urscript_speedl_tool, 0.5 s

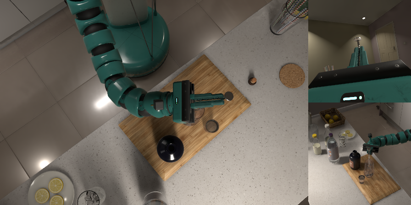R 165 635 136, 88 -47 -1, -2 -1 -100, 4. Camera 948, 0 98 20, 100 0 0

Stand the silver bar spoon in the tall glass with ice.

speedl(in_tool([-0.062, -0.009, -0.028, 0.04, -0.02, -0.08]), a=5)
rq_move(241)
